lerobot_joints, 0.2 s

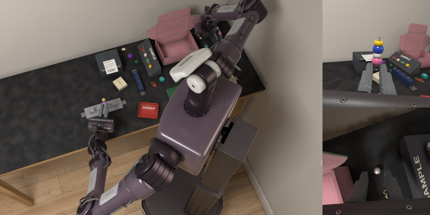R joints 35 97 -84 82 -26 -2 -44, 307 -689 52, 23 -26 -94, -80 -60 -3, 28. L joints 36 43 -88 89 23 28 -130, 482 -15 143, 42 -91 4, -91 -42 0, 11. Torso joints 859. Base. Camera -70 465 1521, 21 -39 -90, -87 -50 2
{"right_j1.pos": 34.8, "right_j2.pos": 97.1, "right_j3.pos": -84.0, "right_j4.pos": 82.4, "right_j5.pos": -26.3, "right_j6.pos": -1.6, "right_j7.pos": -44.3, "right_grip.pos": 26, "left_j1.pos": 35.9, "left_j2.pos": 43.1, "left_j3.pos": -88.2, "left_j4.pos": 89.3, "left_j5.pos": 22.8, "left_j6.pos": 28.4, "left_j7.pos": -129.8, "left_grip.pos": 10, "t1.pos": 858.9, "forward.pos": 0.0, "left.pos": 0.0, "turn_left.pos": 0.0}

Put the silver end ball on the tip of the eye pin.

{"right_j1.pos": 34.0, "right_j2.pos": 93.8, "right_j3.pos": -84.5, "right_j4.pos": 78.1, "right_j5.pos": -25.0, "right_j6.pos": -0.6, "right_j7.pos": -44.8, "right_grip.pos": 26, "left_j1.pos": 35.9, "left_j2.pos": 43.1, "left_j3.pos": -88.2, "left_j4.pos": 89.3, "left_j5.pos": 22.8, "left_j6.pos": 28.4, "left_j7.pos": -129.8, "left_grip.pos": 0, "t1.pos": 858.9, "forward.pos": 0.1, "left.pos": 0.0, "turn_left.pos": 0.0}
